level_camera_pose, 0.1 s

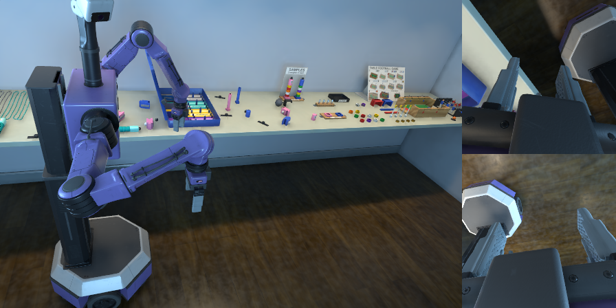R -25 687 737, 0 100 0, 30 0 -95, 94. L -163 842 1441, 0 100 0, -37 0 -93, 49. Base. Camera 937, 8 56 82, 99 -14 0
R494672434500600500530500405094 L459711610500600500463500407049 B500500500

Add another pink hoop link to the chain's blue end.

B554500501
